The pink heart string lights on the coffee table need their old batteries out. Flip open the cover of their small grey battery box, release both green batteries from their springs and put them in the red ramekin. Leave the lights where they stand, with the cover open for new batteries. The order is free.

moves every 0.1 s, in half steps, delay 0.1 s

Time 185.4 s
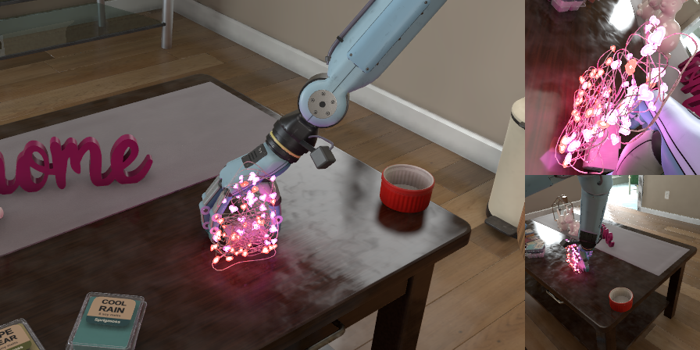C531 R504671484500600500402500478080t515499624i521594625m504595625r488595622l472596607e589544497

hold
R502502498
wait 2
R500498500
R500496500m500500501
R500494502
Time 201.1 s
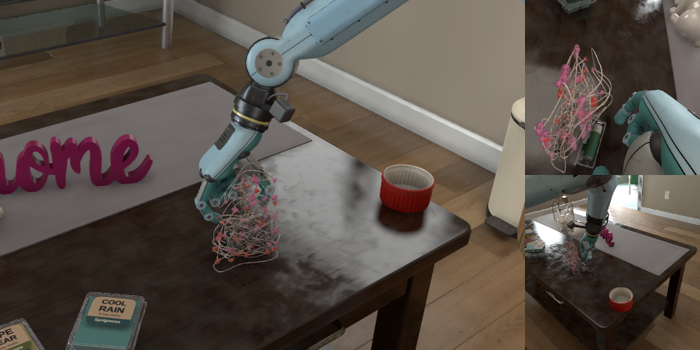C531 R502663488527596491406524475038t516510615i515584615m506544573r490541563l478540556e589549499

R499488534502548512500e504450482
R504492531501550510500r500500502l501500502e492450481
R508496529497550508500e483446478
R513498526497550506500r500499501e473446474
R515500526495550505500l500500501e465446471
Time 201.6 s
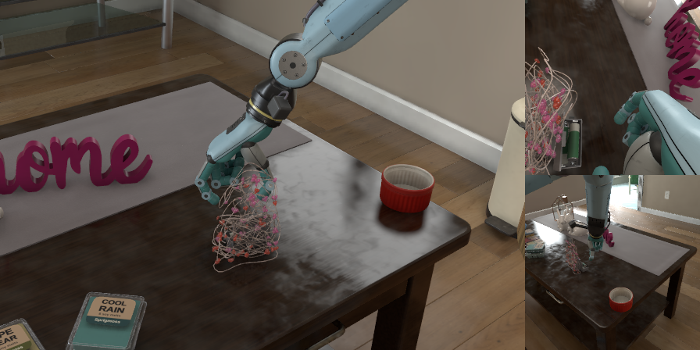C531 R502662494516597484402518508038t516510615i515584615m506544574r490541566l479539559e588539495

R515500524496548503500
R513498524496544503500
R510498519496536503500
R506498513498524502500
R505498507
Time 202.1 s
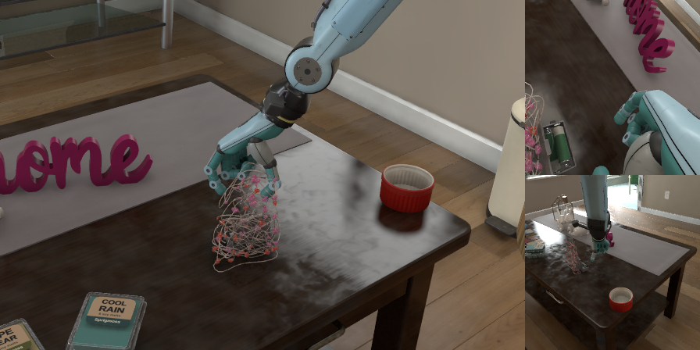C531 R504663498509597477408517535038t516510615i515584615m506544574r490540566l478539559e581531490

hold
hold
hold
hold
Rt506507504i507492504
Rt507510504
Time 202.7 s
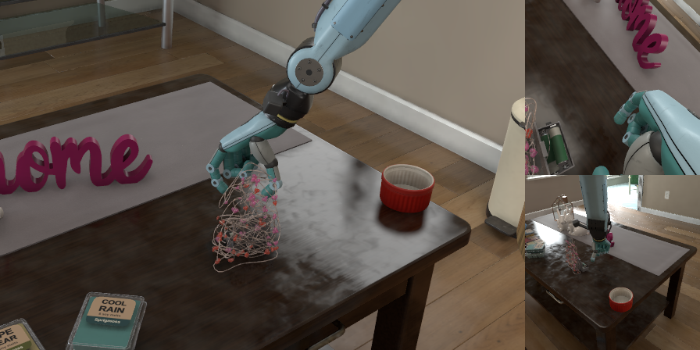C531 R504663498508597477408517536038t516511615i516584615m506544574r490540566l478539559e580530490

Rt505508503i506492504
Rt501503503i502491503
Rt499499502i500490501
Rt499498502i499488500
Rt499494502i499487498
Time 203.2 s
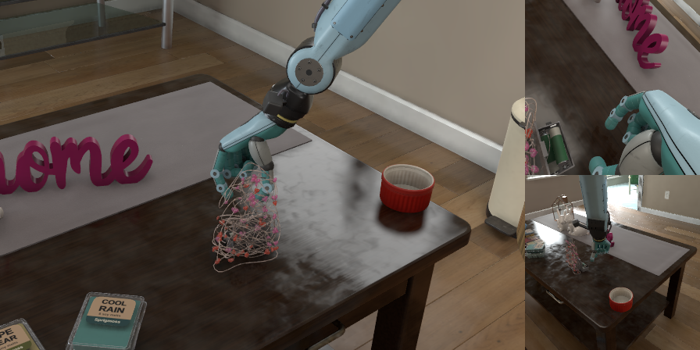C531 R504663498508597477408517536022t521519622i523568621m506544574r490540566l478539559e580530490

Rt499493503i499487497
Ri499487496
Ri499487496
Ri499488495
Ri499489495
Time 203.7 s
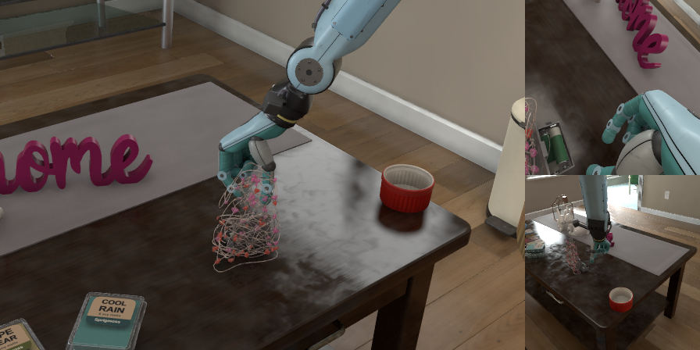C531 R504663498508597477408517536019t520511625i521547616m506544574r490540566l478539559e580530490

hold
hold
R503500496498508498500
R503502494495516493500
R503504490492526487500
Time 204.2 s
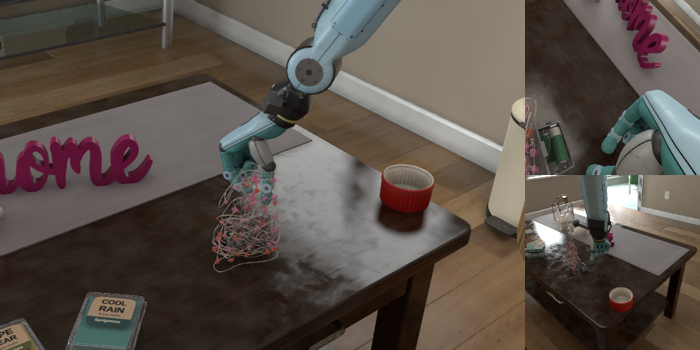C531 R504663498509597476409517538014t520511625i520538612m506544574r490540566l478539559e578530489

R504506488488534482500
R504506488487538480500
R506506489487540478500
R506506487487540478500
R506506487487540478500
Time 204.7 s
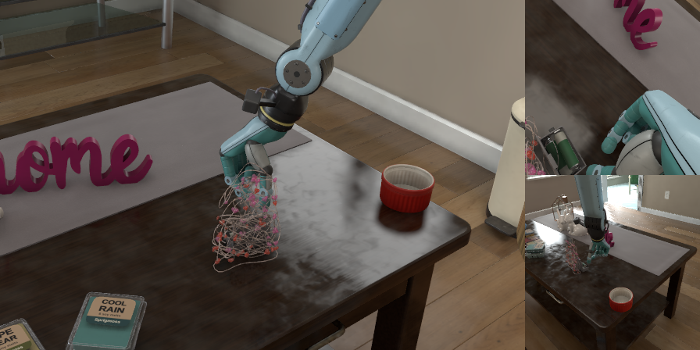C531 R505664496513593465423532556014t520511625i520538612m506544574r490540566l478539559e566526483

R506506487487540478500
R506508487487540478500
R508512485488538480500
R511518481490534483500
R508522483492524487500
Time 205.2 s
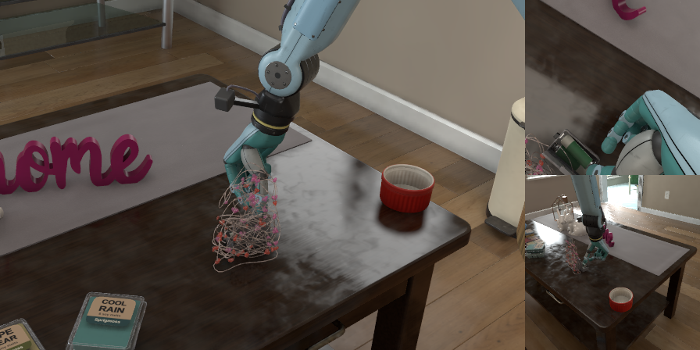C531 R507666493515587453447547570014t520511625i520538612m506544574r490540566l478539559e556525478

R508524485
R505522491
R505518495
R503510496
Rt500499500
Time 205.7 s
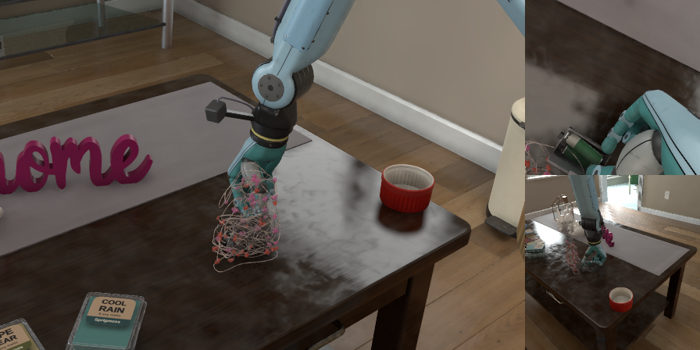C531 R508671490515585449455552573015t520511625i520538612m506544574r490540566l478539559e552528478

Rt499499501
Rt499501501
Rt498503501
Rt498501501
Rt501511500
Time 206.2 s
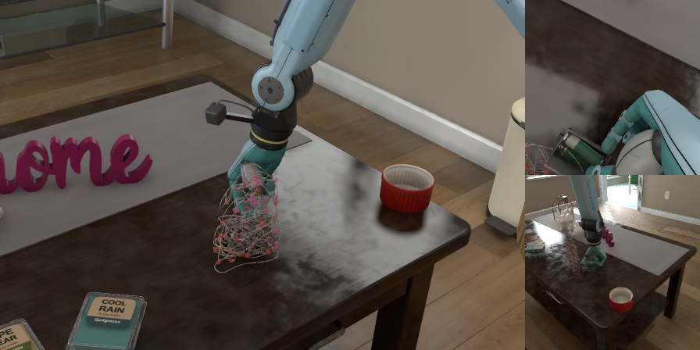C531 R508671490515585449455552573016t520510626i520538612m506544574r490540566l478539559e552528478

Rt502520499
hold
Rt500514499
Ri500498499
Rt499513499i500497499
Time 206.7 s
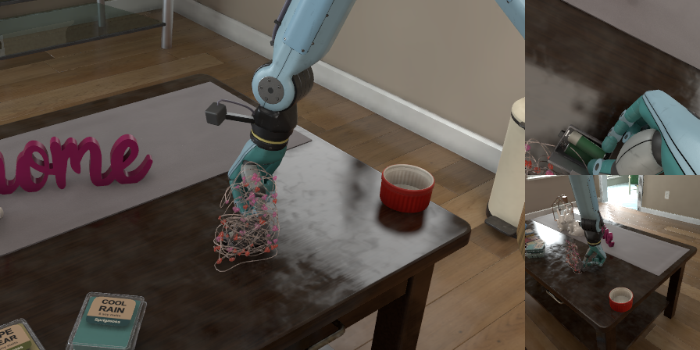C531 R508671490515585449455552572009t521518626i520539612m506544574r490540566l478539559e552528478

Ri500495498
Rt498513498i499494496
Ri499493495
Ri499493494
hold
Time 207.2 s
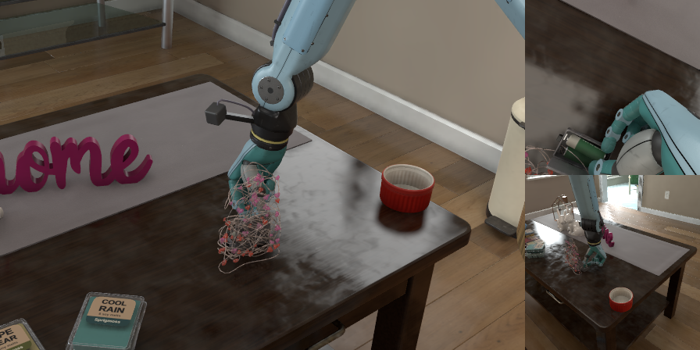C531 R508671490515585449455552573009t519517626i520538612m506544574r490540566l478539559e552528478

hold
R500498498503500496500
R498496498505500493500
R498494498508500489500
R498492498510498487500
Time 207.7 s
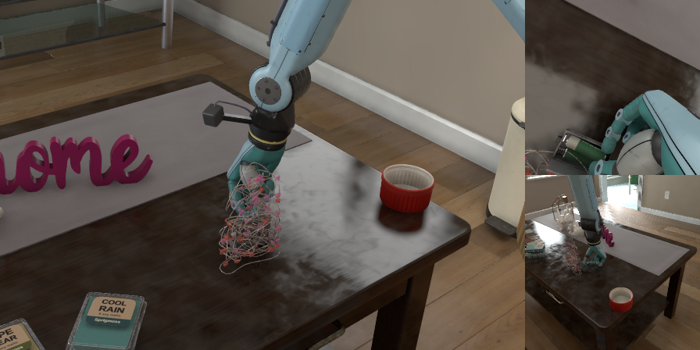C531 R507671490518585451456552573009t518517626i520538612m506544574r490540566l478539559e549527475

R498492498510498485500
R496490497510500483500
R497490496511500481500e449494457
R497490496511500481500e451496457
R497492496510500483500e455498460
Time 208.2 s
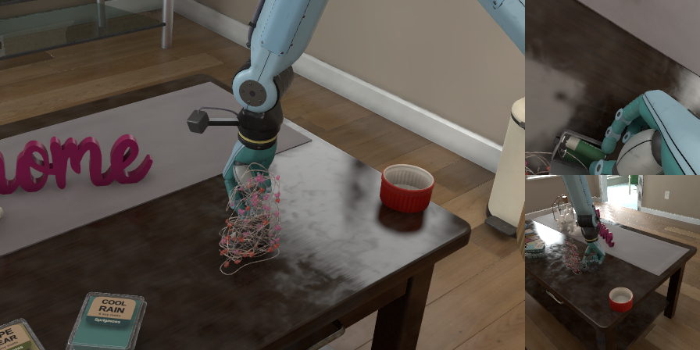C531 R507670490528585456462552577009t518517626i520538612m506544574r490540566l478539559e539526467

R496492497508500483500e455500458
R494492497508500485500e457502460
R496492497508500485500e459502460
R497490496508500485500e463502463
R499488496508500485500e468502466
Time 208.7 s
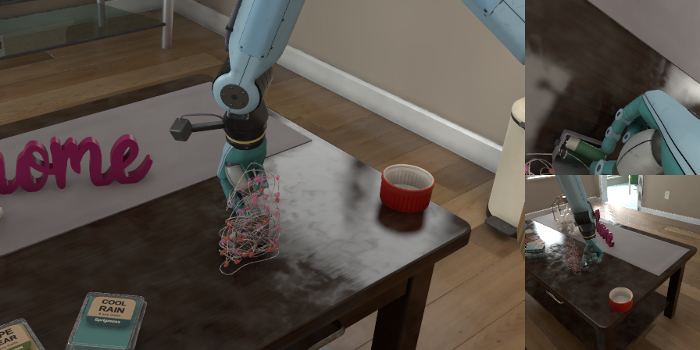C531 R507669490537584461468551580009t517517626i520538612m506544574r490540566l478539559e531526459

R500484498508500489500
R504480499
R506478501
R506478501
hold
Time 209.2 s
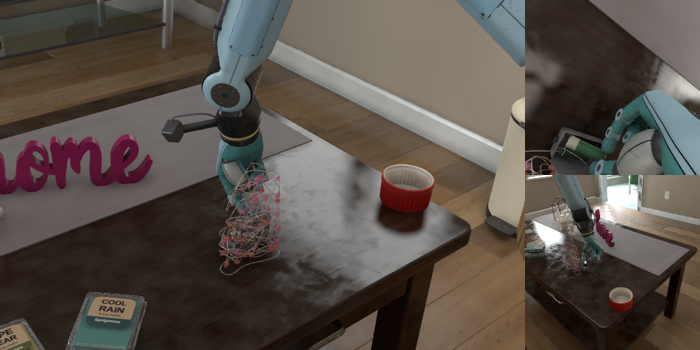C531 R507666490541584464470550581009t518517626i520538612m506544574r490540566l478539559e529524455

hold
R502494498
hold
hold
hold
R506484503500498502500
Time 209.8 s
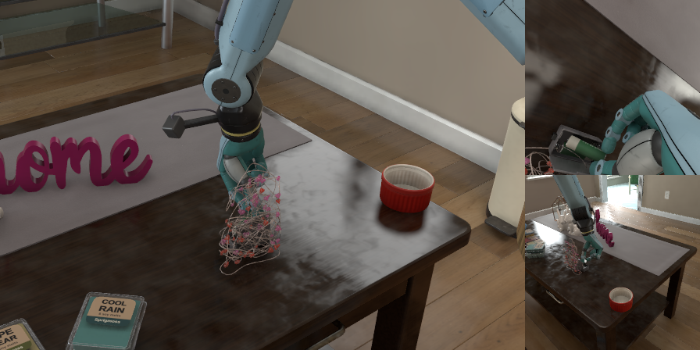C531 R507665490541584464470550581009t518517626i520538612m506544574r490540566l478539559e529523455

R511470508501498506500
R524448517504498513500
R537436525508498517500
R568440537514496518500
R595456547518496517500
